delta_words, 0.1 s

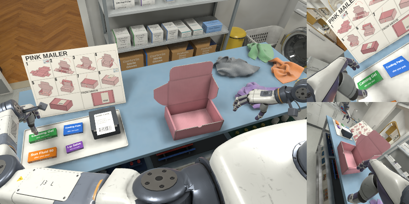R 399 692 580, -16 99 7, -89 -17 42, 80, tips 15 -1 124, 23 95 125, 6 95 125, -10 40 66, -21 39 59. L -484 732 543, 0 100 -1, 34 -1 -94, 71, tips 15 -5 124, 24 -89 125, 6 -92 125, -10 -40 66, -21 -39 59. Base. Camera 833, 1 74 68, 100 -1 0

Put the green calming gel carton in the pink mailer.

R right 1t500500500i500500500m500500500r500500500l500501499 L right 1 down 12 away 2 tipaway 0 close 8t500497500i500505500m500505500r500500500l500500500 B500500500
